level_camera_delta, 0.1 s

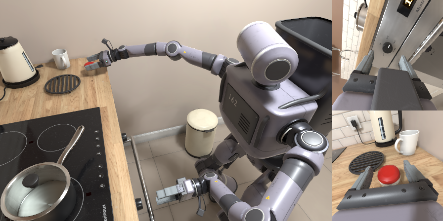R -433 621 1125, -96 25 -16, -16 -1 99, 86. L -25 786 419, -96 1 -29, -6 97 24, 75. Camera 1593, 0 65 76, 100 0 0

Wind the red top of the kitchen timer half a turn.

R500500499500500500460 L500500500
